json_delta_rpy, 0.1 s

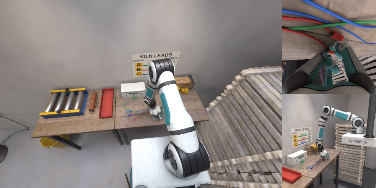R 443 -26 14, -22 -37 -90, -46 -77 44, 38, tips 0 28 100, 14 -3 145, 15 21 147, -16 21 147, -12 -2 145. Base. Camera 16 180 974, 59 -6 -81, -10 -100 0

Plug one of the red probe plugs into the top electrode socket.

{"arm": {"position": {"x": -0.1, "y": 0.0, "z": 1.8}}}
